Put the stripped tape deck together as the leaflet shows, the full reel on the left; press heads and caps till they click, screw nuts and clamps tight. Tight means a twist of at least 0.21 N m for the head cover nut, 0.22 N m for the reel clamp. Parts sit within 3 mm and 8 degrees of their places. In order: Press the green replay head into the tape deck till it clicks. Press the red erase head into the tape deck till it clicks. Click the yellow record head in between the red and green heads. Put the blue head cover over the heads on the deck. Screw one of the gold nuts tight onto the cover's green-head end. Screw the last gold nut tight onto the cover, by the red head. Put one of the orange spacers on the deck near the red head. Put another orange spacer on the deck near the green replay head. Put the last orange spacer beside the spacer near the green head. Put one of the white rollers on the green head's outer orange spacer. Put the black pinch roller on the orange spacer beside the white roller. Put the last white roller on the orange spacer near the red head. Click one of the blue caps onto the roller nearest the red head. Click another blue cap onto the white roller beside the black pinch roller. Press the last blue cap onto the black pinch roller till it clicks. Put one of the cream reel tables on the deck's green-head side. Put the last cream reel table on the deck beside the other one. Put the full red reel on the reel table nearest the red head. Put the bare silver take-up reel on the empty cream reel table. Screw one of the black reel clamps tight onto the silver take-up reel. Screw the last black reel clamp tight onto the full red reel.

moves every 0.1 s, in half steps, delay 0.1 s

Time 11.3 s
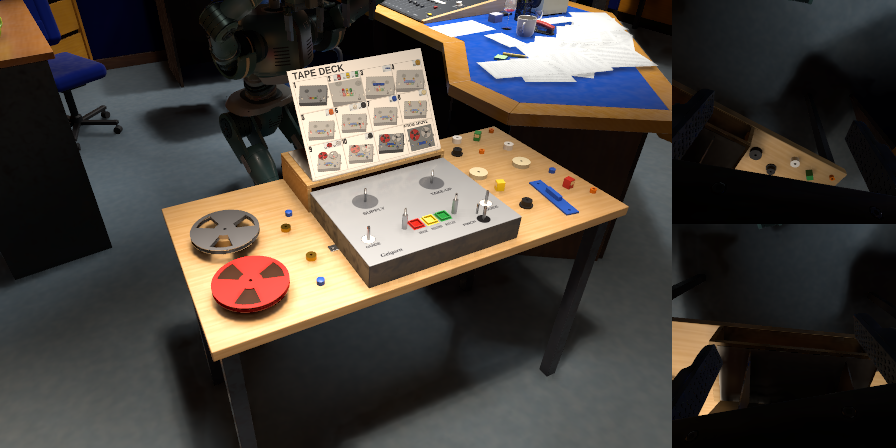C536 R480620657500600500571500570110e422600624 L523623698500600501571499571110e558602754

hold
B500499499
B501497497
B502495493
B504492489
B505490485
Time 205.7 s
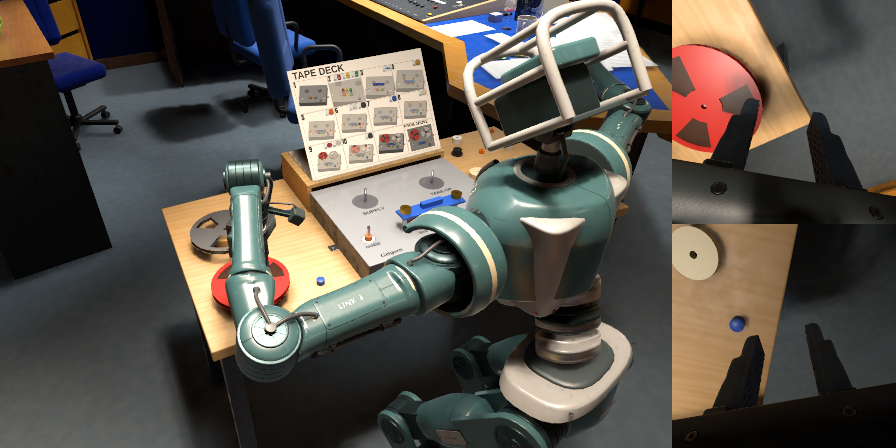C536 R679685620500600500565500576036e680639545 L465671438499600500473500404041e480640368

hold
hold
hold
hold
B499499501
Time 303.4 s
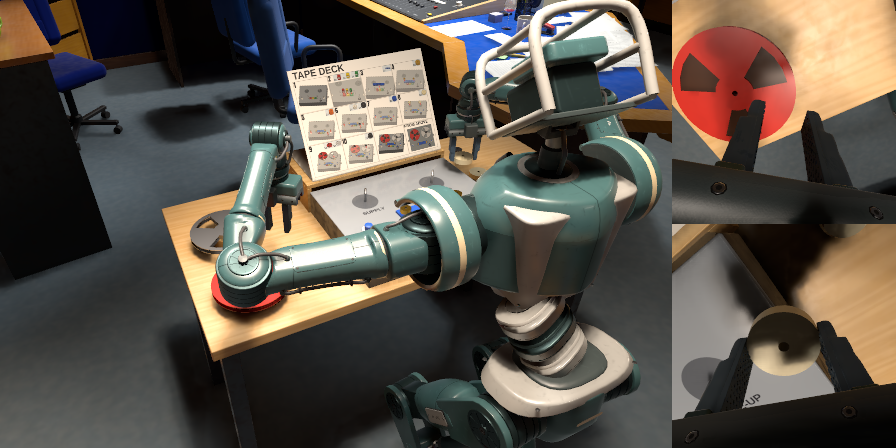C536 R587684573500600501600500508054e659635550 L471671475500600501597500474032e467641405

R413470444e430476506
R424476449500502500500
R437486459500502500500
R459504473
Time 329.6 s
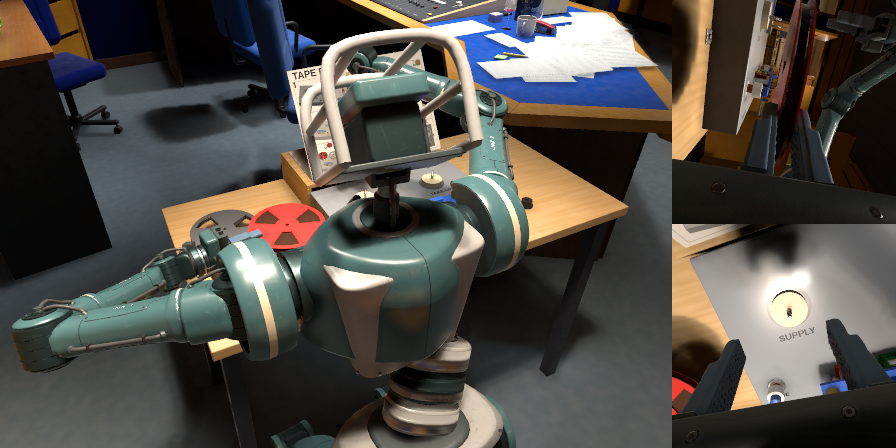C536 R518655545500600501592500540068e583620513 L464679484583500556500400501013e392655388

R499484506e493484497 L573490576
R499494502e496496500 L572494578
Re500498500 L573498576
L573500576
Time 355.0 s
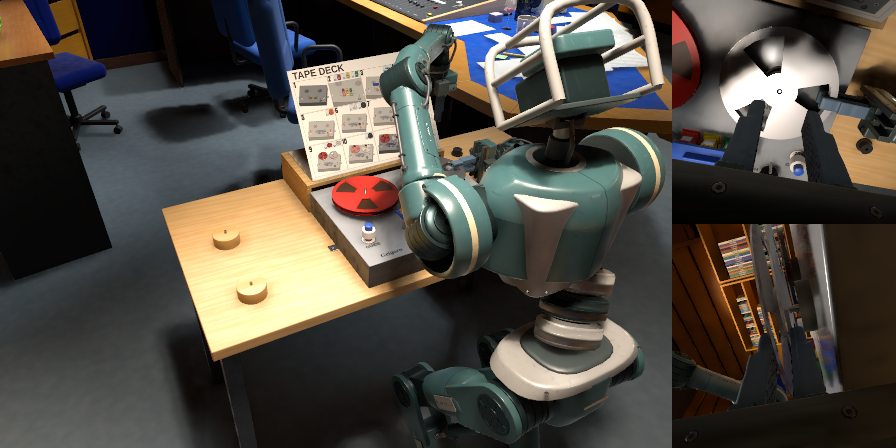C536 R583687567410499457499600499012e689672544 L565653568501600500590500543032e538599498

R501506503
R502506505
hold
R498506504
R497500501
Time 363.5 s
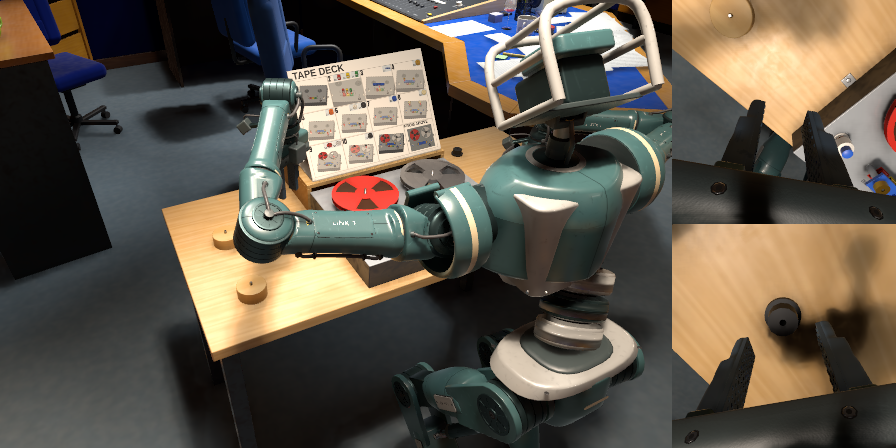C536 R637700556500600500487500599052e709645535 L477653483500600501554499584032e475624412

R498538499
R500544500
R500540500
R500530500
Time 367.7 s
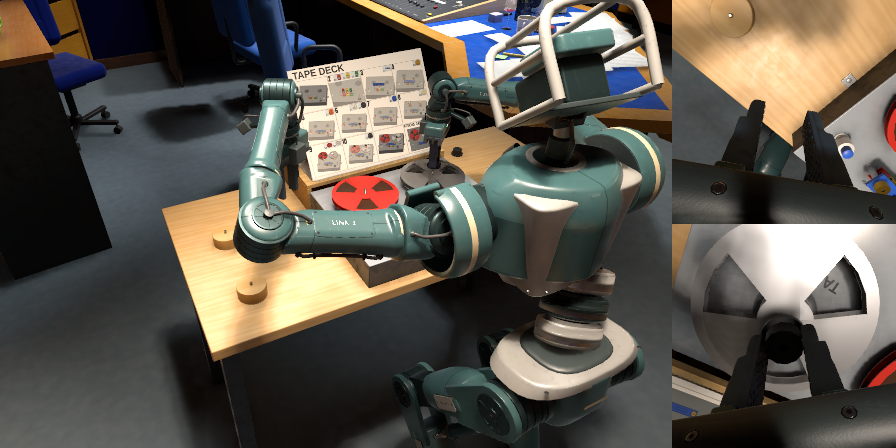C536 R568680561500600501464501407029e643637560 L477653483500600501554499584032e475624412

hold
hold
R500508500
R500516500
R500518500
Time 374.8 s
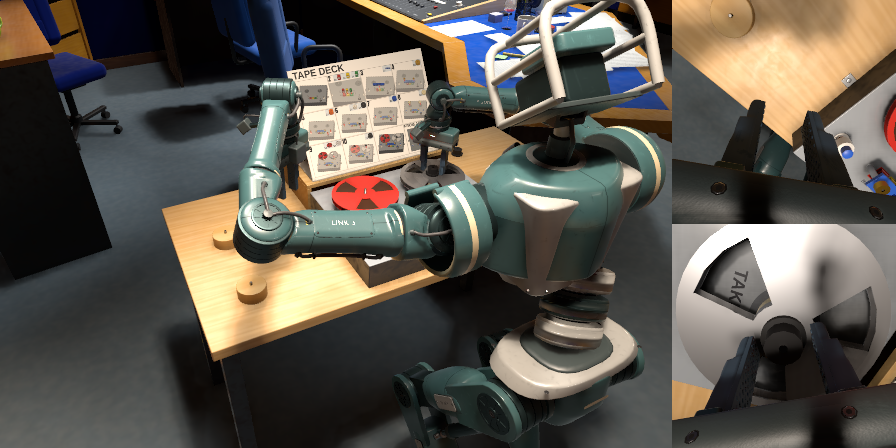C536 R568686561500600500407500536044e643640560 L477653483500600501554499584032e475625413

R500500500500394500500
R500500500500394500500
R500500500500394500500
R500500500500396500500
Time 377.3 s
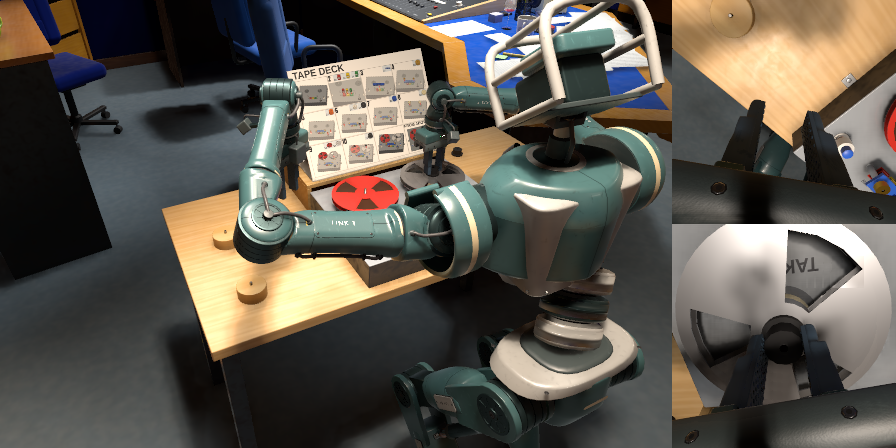C536 R568686561500600501407500463029e643639560 L477653483500600501554499584032e475625413

R500500500500606500500
R500500500500606500500
R500500500500606500500
R500500500500606500500
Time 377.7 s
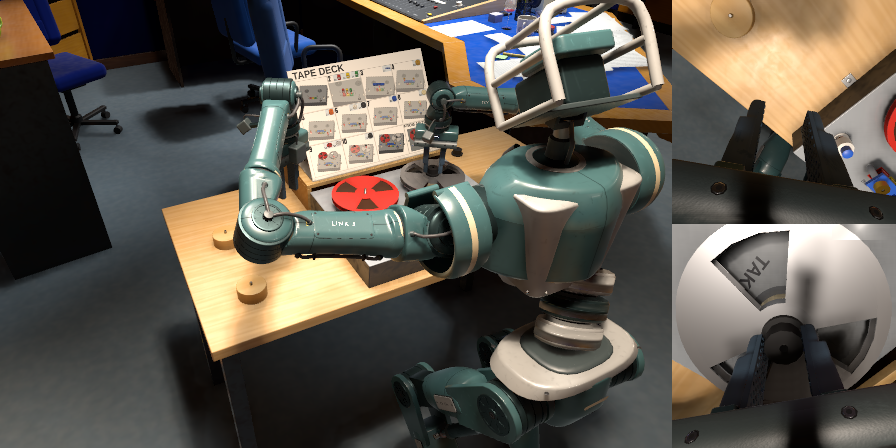C536 R568686561500600501408500538029e643639560 L477653483500600501554499584032e475625413

R500500500500606500500
R500500500500604500500
R500500500500604500500
R500500500500606500500
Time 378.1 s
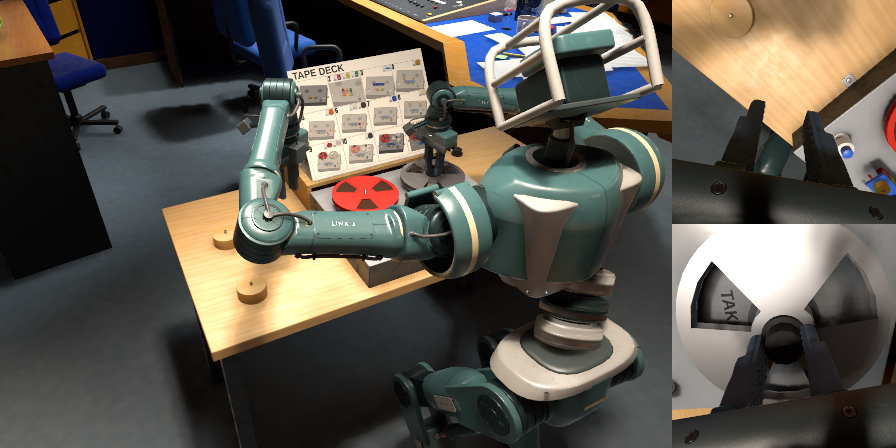C536 R569686560500600500460500592029e643640560 L477653483500600501554499584032e475625413

R500500500500606500500
R500500500500606500500
R500500500500606500500
R500500500500606500500
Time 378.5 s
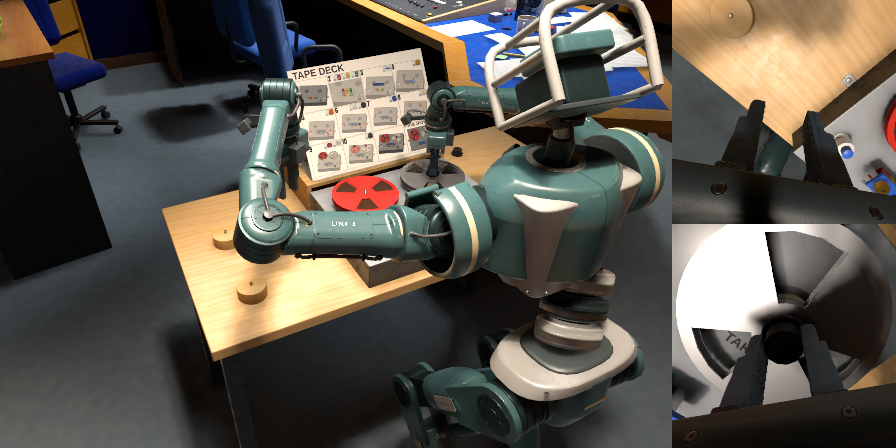C536 R569686560500600500535500594029e644640560 L477653483500600501554499584032e475625413

R500500500500606500500
R500500500500604500500
R500500500500604500500
R500500500500606500500
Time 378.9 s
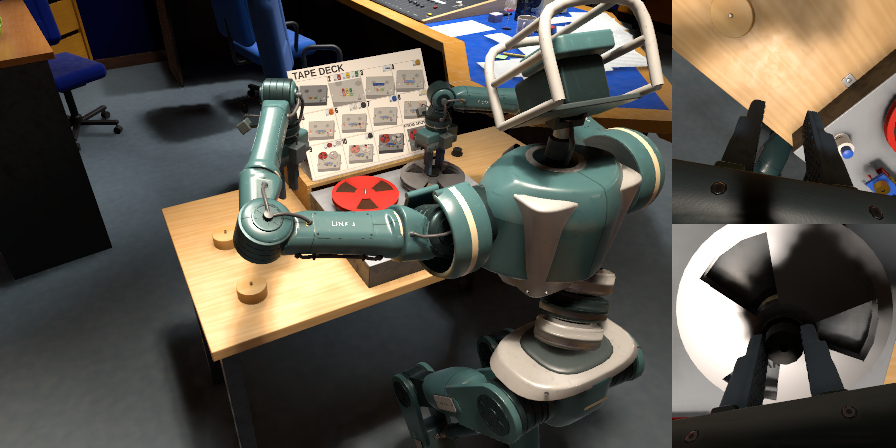C536 R568686560500600500590500543029e644640560 L477653483500600501554499584032e475625413

R500500500500606500500e500492500
R500500500500606500500
R500500500500606500500
R500500500500606500500
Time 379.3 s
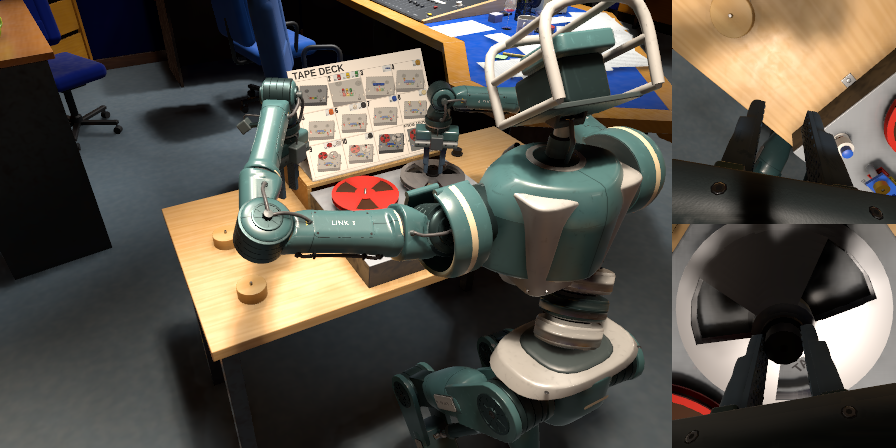C536 R568686560499600500595501468029e644639560 L477653483500600501554499584032e475625413

R500500500500606500500
R500500500500604500500
R500500500500604500500
R500500500500582500500
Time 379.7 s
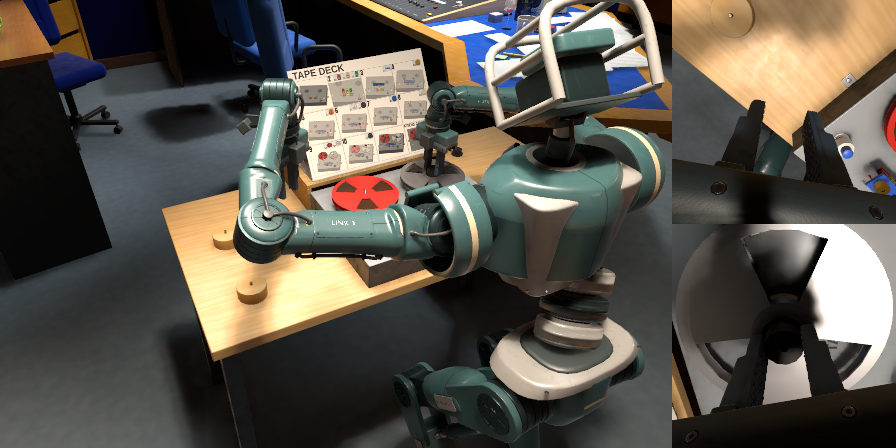C536 R568686560499600501546501411029e644638560 L477653483500600501554499584032e475625413

R500500500500542500500
hold
hold
R500500500500500500515
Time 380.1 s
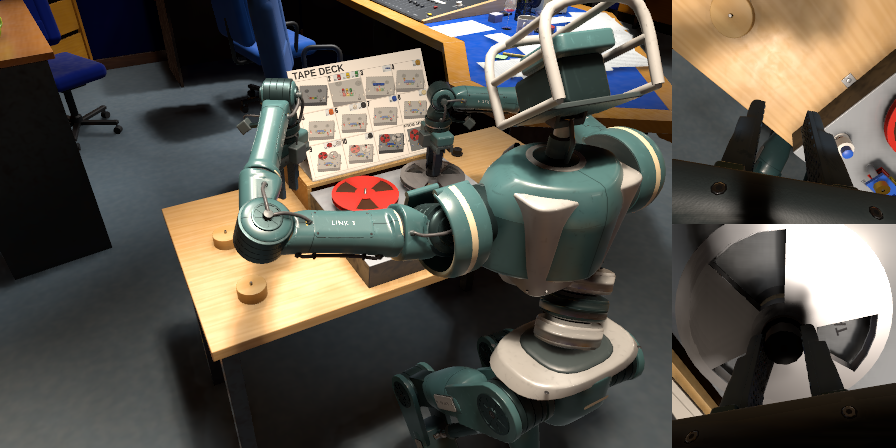C536 R568686560499600501529501404029e644638560 L477653483500600501554499584032e475625413

hold
hold
hold
R500500500500492500500
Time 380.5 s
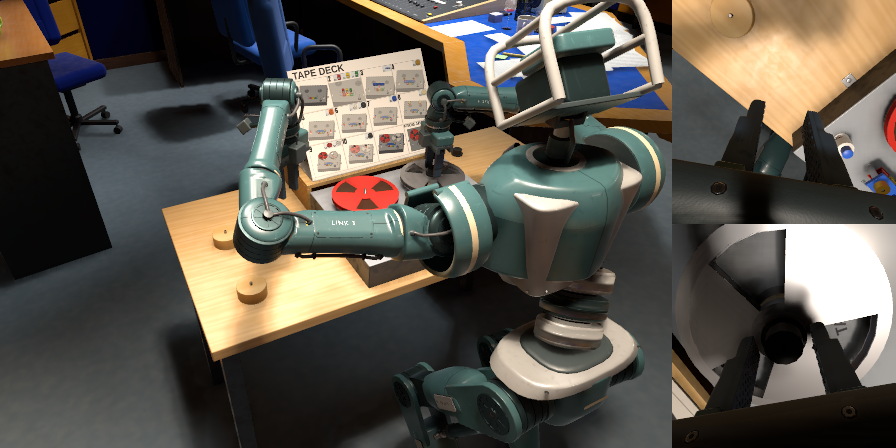C536 R568686560499600501528501404044e644638560 L477653483500600501554499584032e475625413

R500500500500458500500
R500500500500420500500
R500500500500398500500
R500500500500394500500
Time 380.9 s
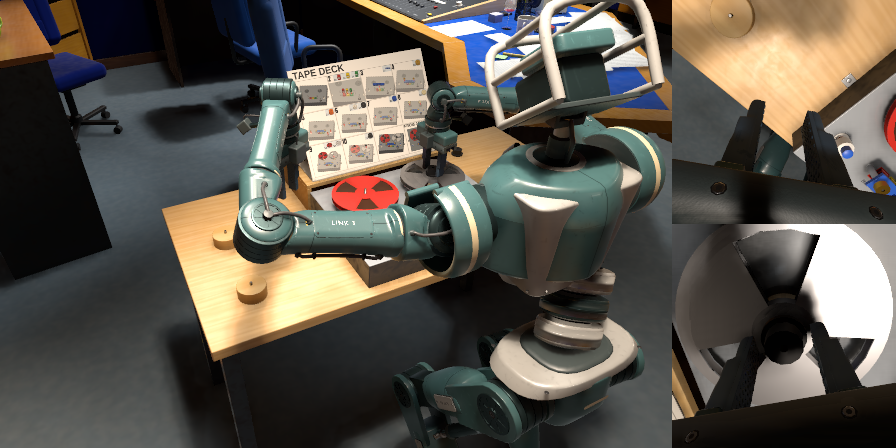C536 R568686560499600500577501436044e644639560 L477653483500600501554499584032e475625413

R500500500500396500500
R500500500500396500500
R500500500500394500500
R500498500500394500500
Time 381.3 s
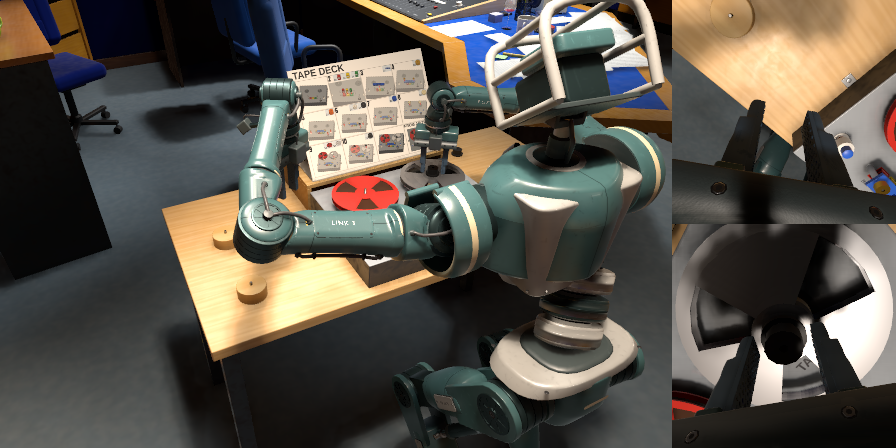C536 R568686560500600500600500498044e644639560 L477653483500600501554499584032e475625413

R500498500500396500500
R500500500500396500500
R500502500500394500500
R500500500500394500500
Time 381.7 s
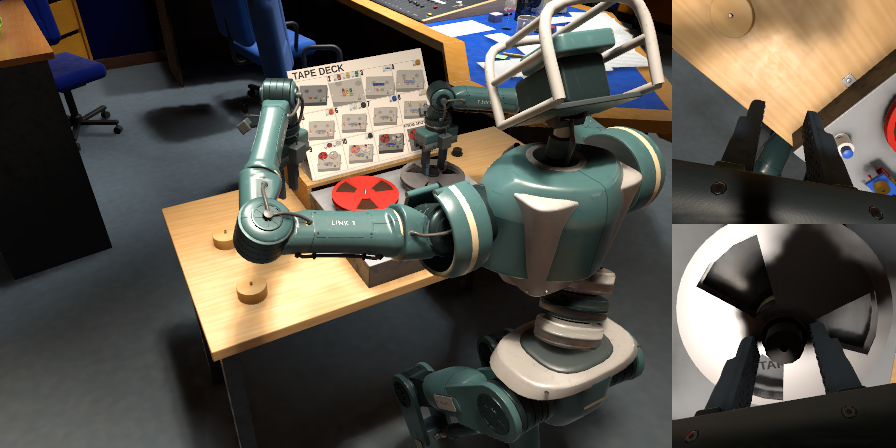C536 R568686560500600500574500568044e643640560 L477653483500600501554499584032e475625413

R500500500500396500500
R500500500500396500500
R500500500500394500500
R500500500500394500500
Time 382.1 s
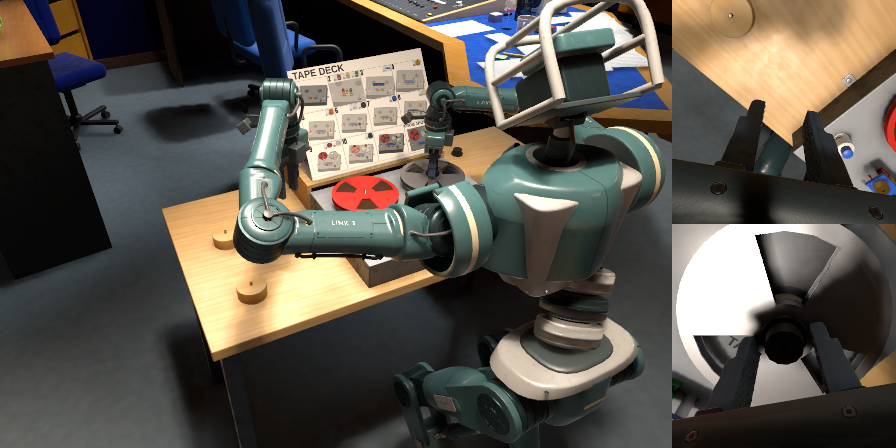C536 R568686560500600501506499600044e643640560 L477653483500600501554499584032e475625413

R500500500500396500500
R500500500500396500500
R500500500498394499500
R500500500498394499500
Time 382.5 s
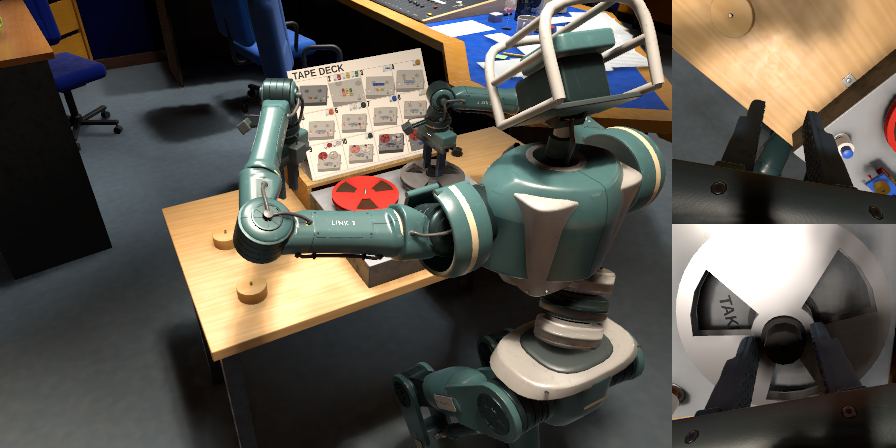C536 R568686560500600501435500576044e643640560 L477653483500600501554499584032e475625413

R500500500500396500500
R500500500500396500500
R500500500500394500500
R500500500500394500500
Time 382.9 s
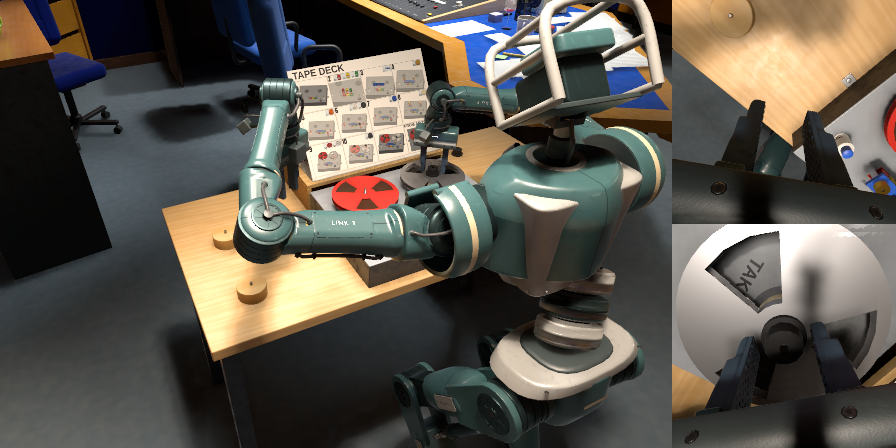C536 R568686560500600501400500509044e643640560 L477653483500600501554499584032e475625413

R500500500500396500500
R500500500498396499500
R500500500498394499500
R500500500500394500500
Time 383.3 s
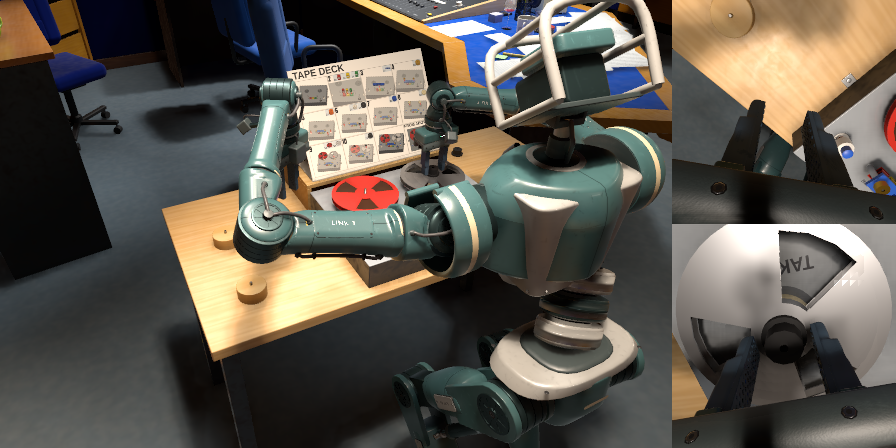C536 R568686560500600500422500438044e643640560 L477653483500600501554499584032e475625413

R500500500500396500500
R500500500500402500500e502492501 Le501500498
R500500500500438500500
R500500500500476500500
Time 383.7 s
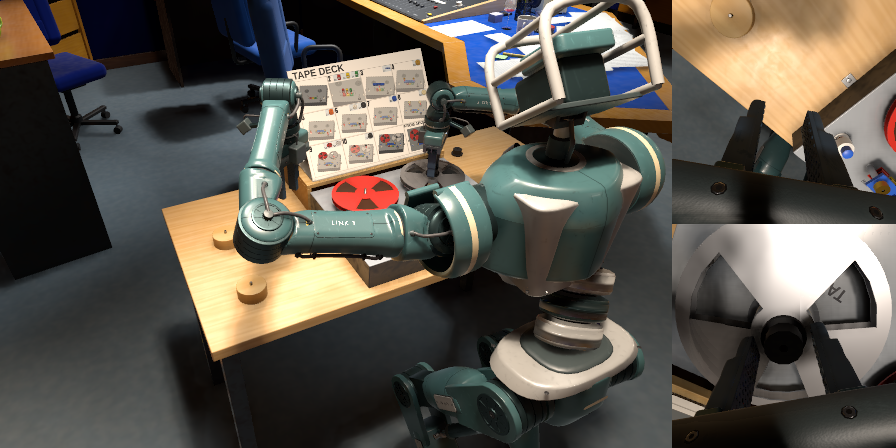C536 R568686560500600501475501403044e644640560 L477653483500600501554499584032e475625413

hold
hold
R500500500500502500460
R500500500500500500460
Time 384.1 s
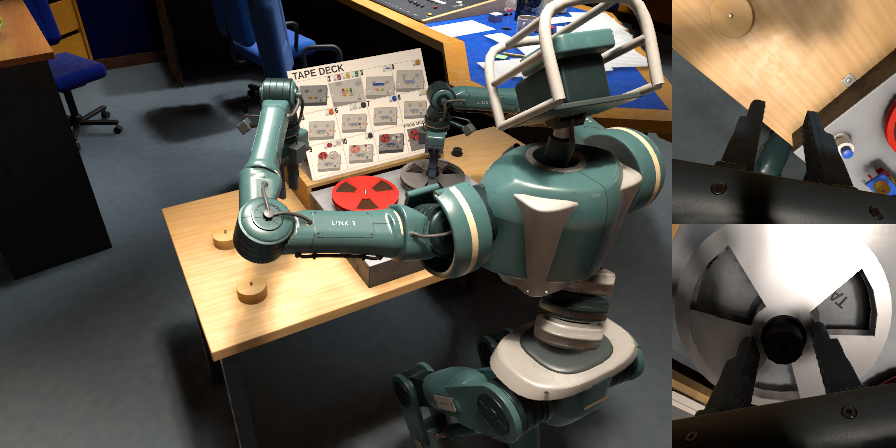C536 R568686560500600501477501403038e643640560 L477653483500600501554499584032e475625413

R500500500500500500461
hold
R500500500500508500500
R500500500500542500500
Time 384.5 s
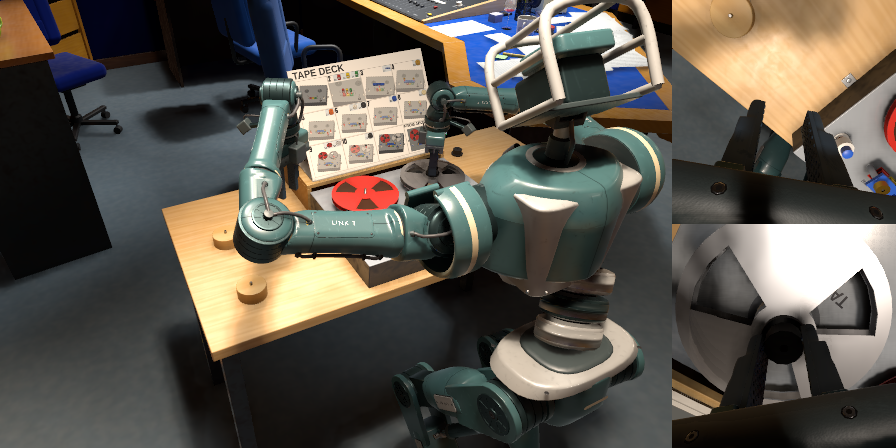C536 R568686560500600501475501403029e643640560 L477653483500600501554499584032e475625413

R500500500500582500500
R500500500500602500500
R500500500500604500500
R500500500500604500500
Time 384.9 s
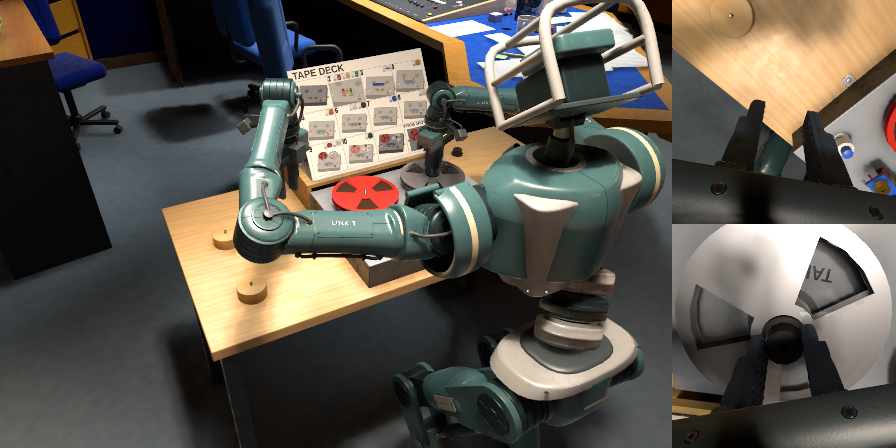C536 R568686560500600501421500439028e643640560 L477653483500600501554499584032e475625413

R500500500500604500500
R500500500500606500500
R500500500500606500500
R500500500500606500500
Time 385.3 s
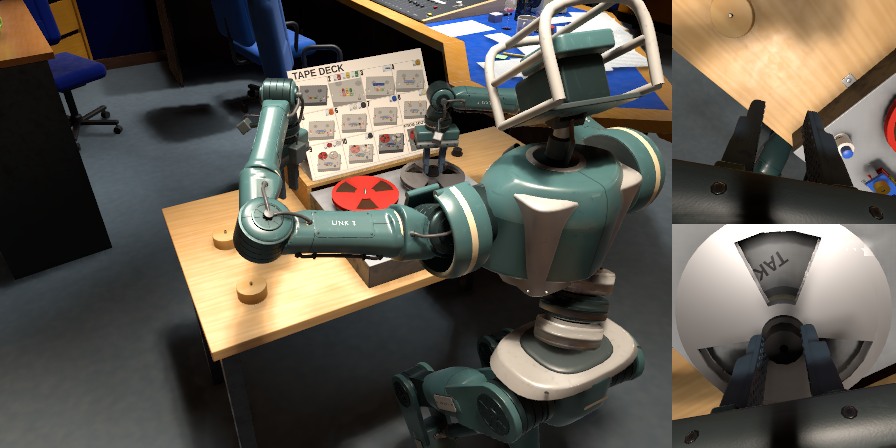C536 R568686561500600500401500511028e643640560 L477653483500600501554499584032e475625413

R500500500500606500500
R500500500500604500500
R500500500500604500500
R500500500500606500500
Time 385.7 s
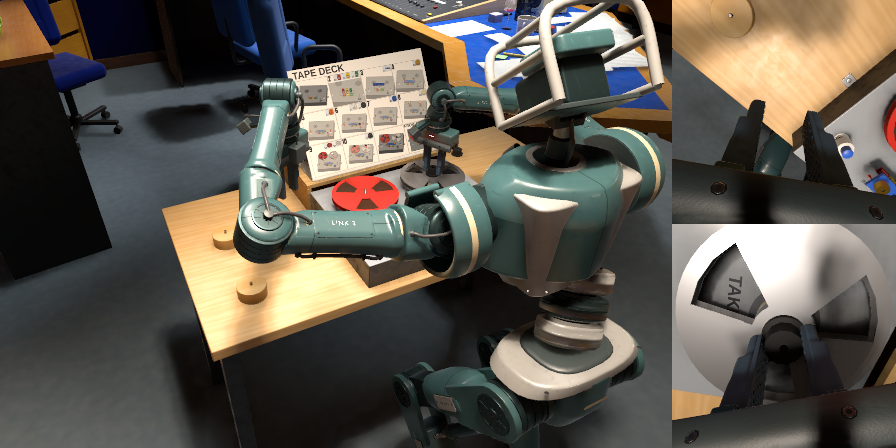C536 R568686560500600500436500577028e644640560 L477653483500600501554499584032e475625413

R500500500500606500500
R500500500500606500500
R500500500500604500500
R500500500500604500500
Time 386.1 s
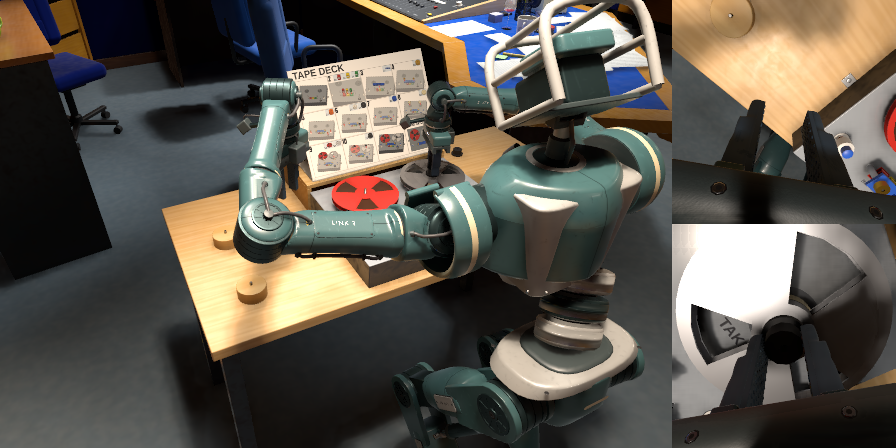C536 R568686560500600500508500600028e644640560 L477653483500600501554499584032e475625413

R500500500500604500500
R500500500500606500500e500494500
R500500500500606500500
R500500500500606500500
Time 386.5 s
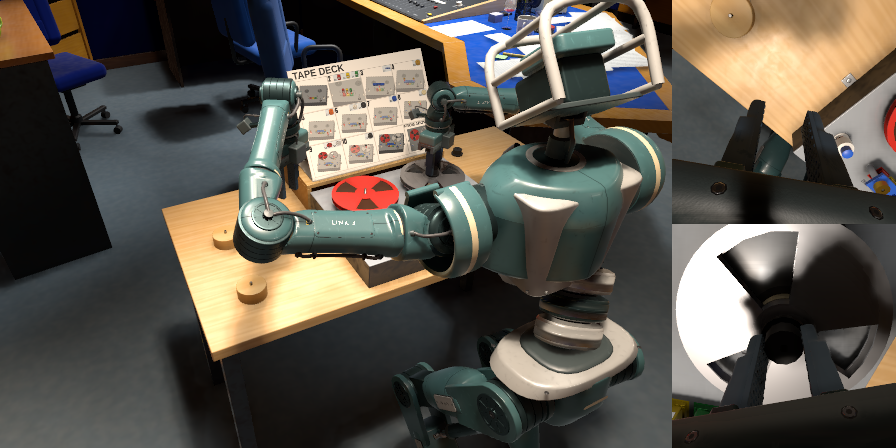C536 R568686560500600500575500567028e644639560 L477653483500600501554499584032e475625413

R500500500500606500500
R500500500500604500500
R500500500500604500500
R500500500500606500500
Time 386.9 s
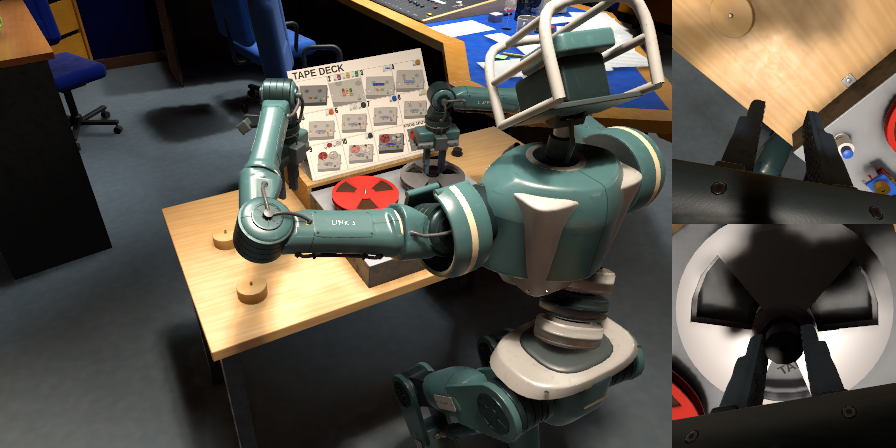C536 R568686560500600501600500497028e644639560 L477653483500600501554499584032e475625413

R500500500500606500500
R500500500500606500500e498490499
R500500500500606500500
R500500500500604500500
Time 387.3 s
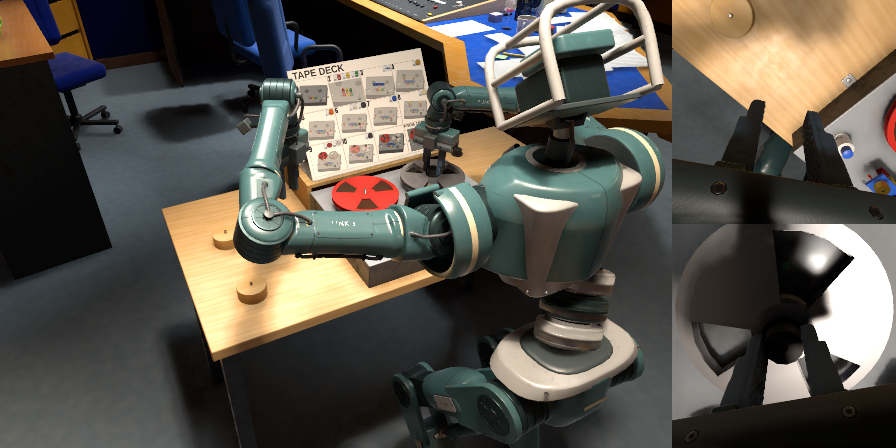C536 R568686560500600501569501428028e644638560 L477653483500600501554499584032e475625413

R500500500500598500500
R500500500500564500500
hold
hold
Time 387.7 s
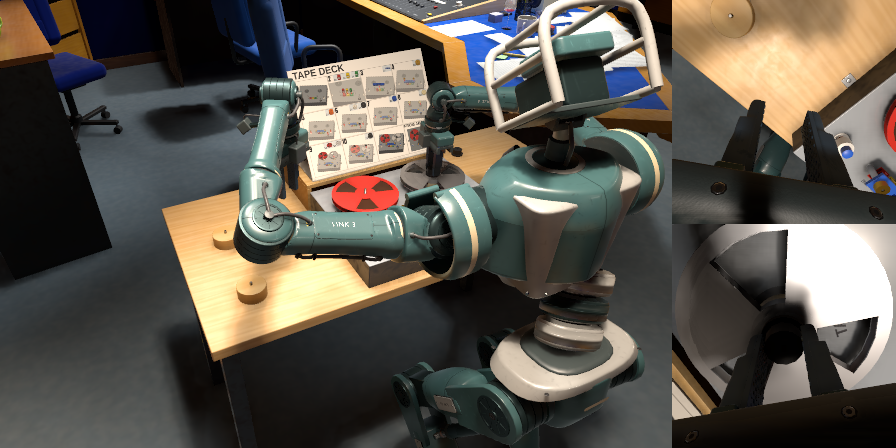C536 R568686560500600501529501404029e644638560 L477653483500600501554499584032e475625413

hold
R500500500500500500515
hold
hold
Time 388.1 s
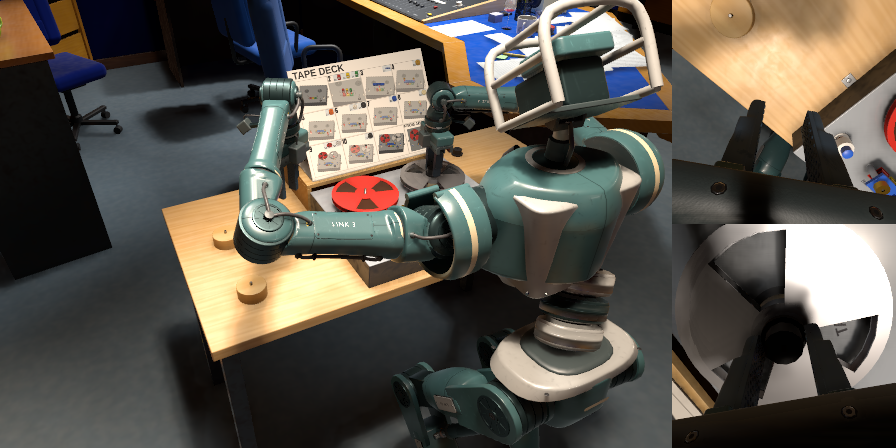C536 R568686560500600501529501404043e644638560 L477653483500600501554499584032e475625413

hold
R500500500500476500500
R500500500500432500500
R500500500500402500500
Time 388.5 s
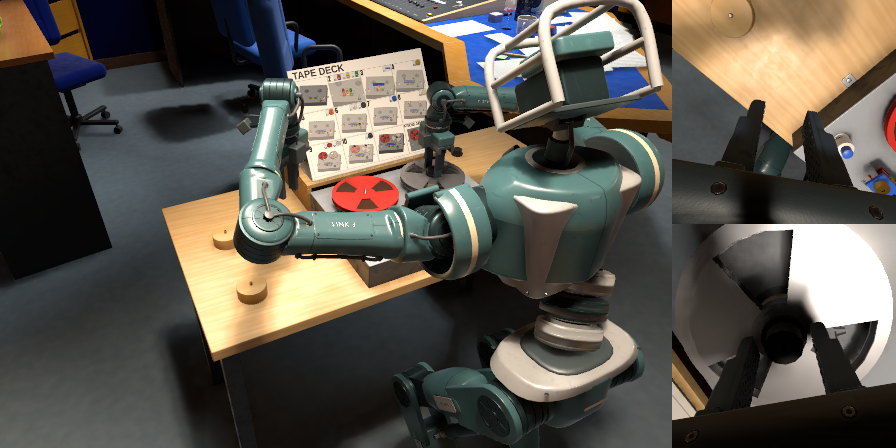C536 R568686560500600501549501413044e644638560 L477653483500600501554499584032e475625413

R500500500500392500500
R500500500500390500500
R500500500500390500500
R500500500500390500500
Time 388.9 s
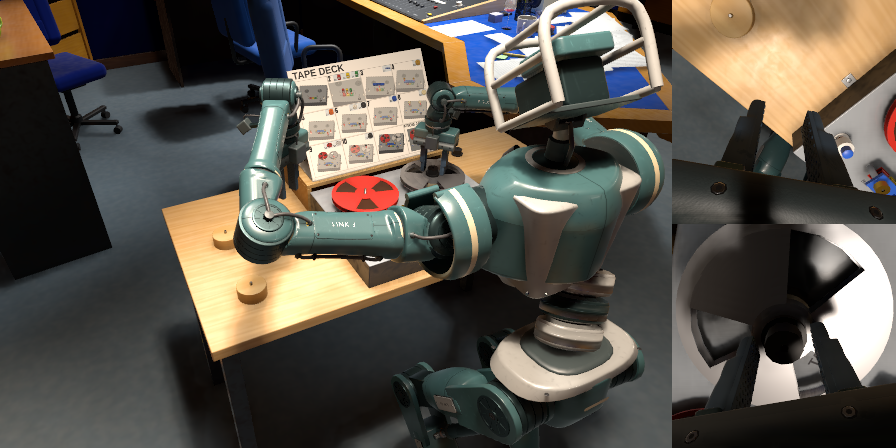C536 R568686560500600501596500474044e644639560 L477653483500600501554499584032e475625413

R500500500500388500500
R500500500500390500500
R500500500500390500500
R500500500500390500500
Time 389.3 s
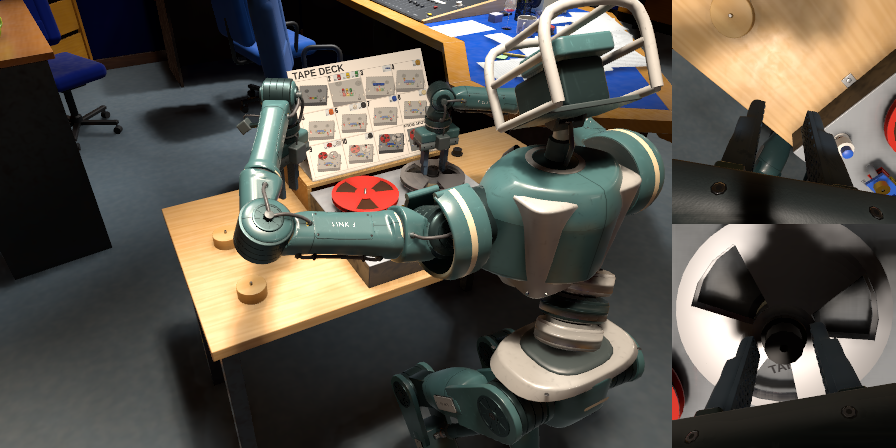C536 R568686561500600501580500560044e644639560 L477653483500600501554499584032e475625413

R500500500500390500500
R500500500500390500500
R500500500500390500500
R500500500500388500500
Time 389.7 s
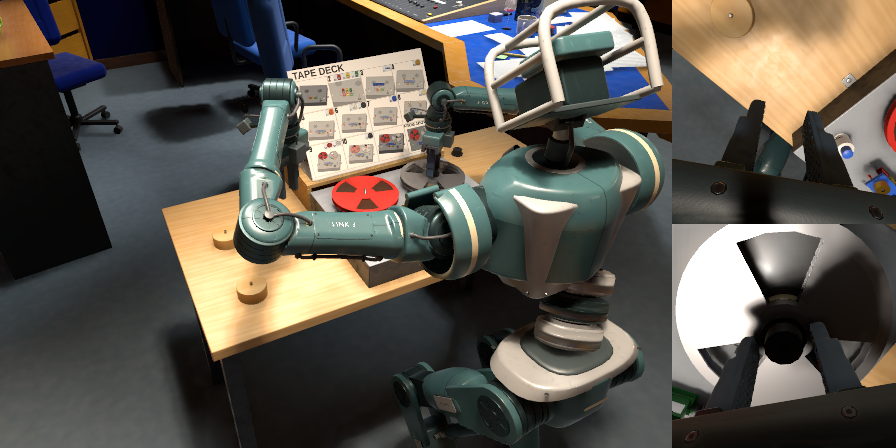C536 R568686560500600500522500597044e644640560 L477653483500600501554499584032e475625413

R500500500500390500500e500492500
R500500500500390500500
R500500500500390500500
R500502500498390499500
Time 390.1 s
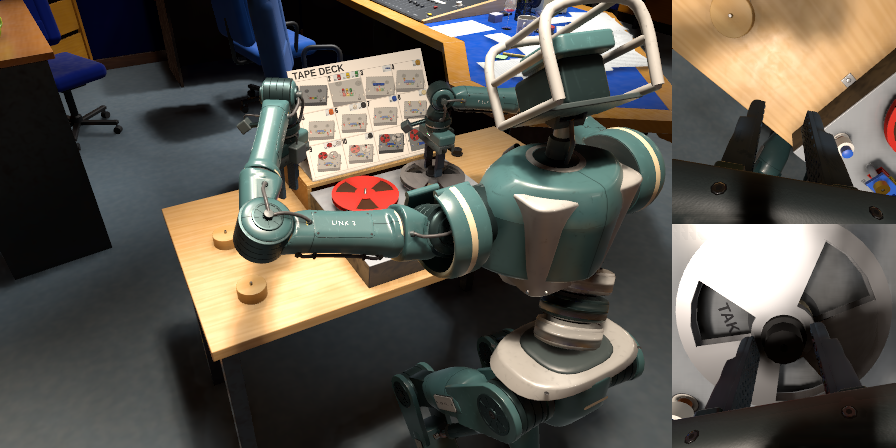C536 R568686560500600501445499583044e644639560 L477653483500600501554499584032e475625413

R500500500500390500500
R500500500500390500500
R500500500500390500500
R500500500500390500500
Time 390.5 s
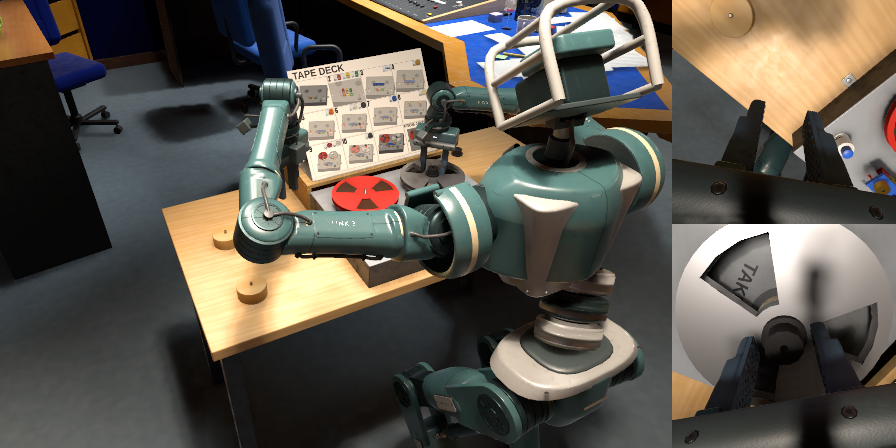C536 R568686560500600501402500518044e643640560 L477653483500600501554499584032e475625413

R500500500500390500500
R500500500500390500500
R500500500500390500500
R500500500500414500500
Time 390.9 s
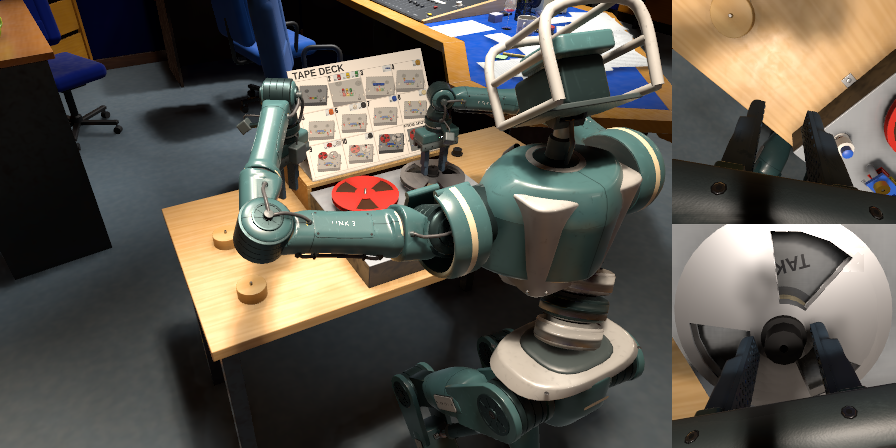C536 R568686560500600501419500442044e644640560 L477653483500600501554499584032e475625413

R500500500500456500500
hold
hold
R500500500501500498460
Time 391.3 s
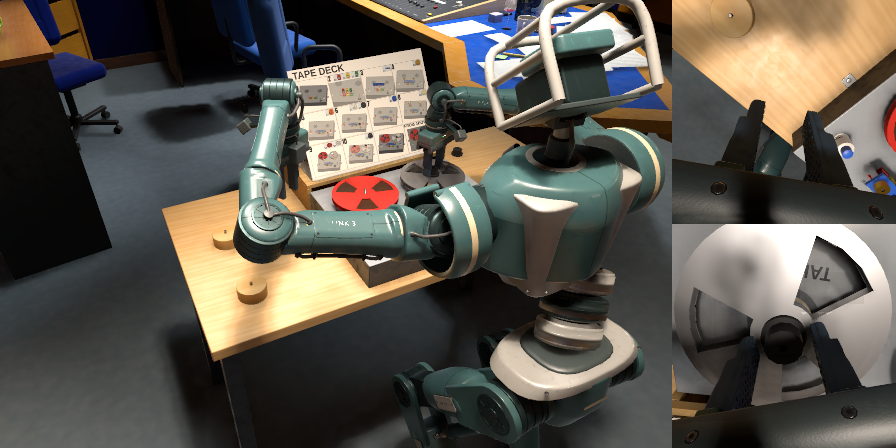C536 R568686560500600501431500427044e644640560 L477653483500600501554499584032e475625413

R500500500501500498460
R500500500500500500460
R500500500500500500466
R500500500
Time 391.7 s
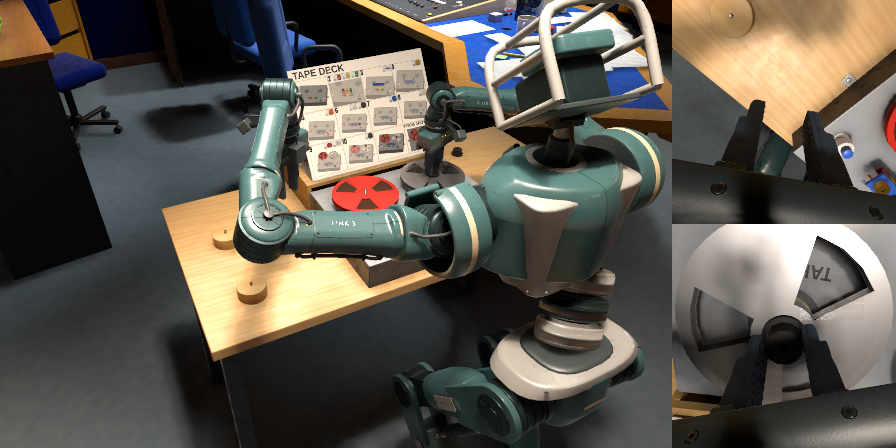C536 R568686560500600501432501427029e643640560 L477653483500600501554499584032e475625413

hold
R500500500500508500500
R500500500500546500500
R500500500500586500500
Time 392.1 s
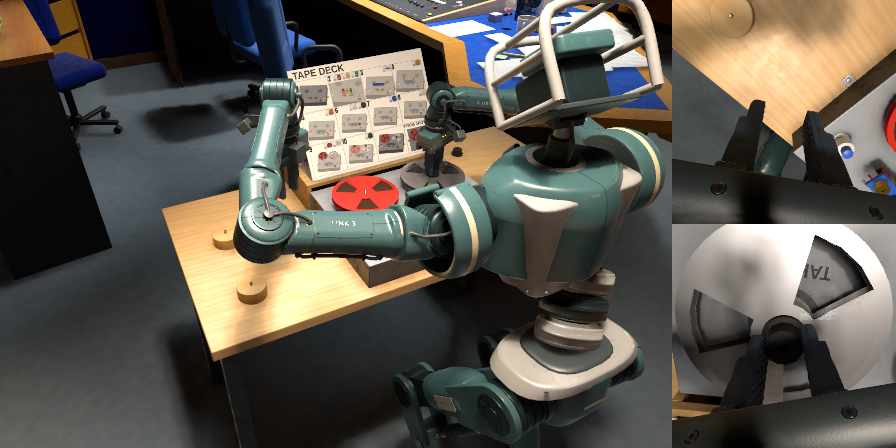C536 R568686560500600501422501437029e643640560 L477653483500600501554499584032e475625413

R500500500500606500500
R500500500500608500500
R500500500500610500500
R500500500500610500500
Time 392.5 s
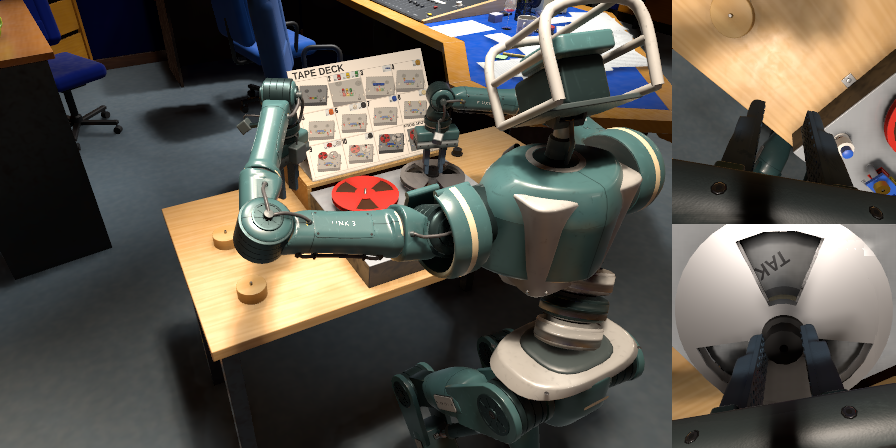C536 R568686560500600500400500510029e643640560 L477653483500600501554499584032e475625413

R500500500500610500500
R500500500502610501500
R500500500502610501500e500492500
R500500500500610500500
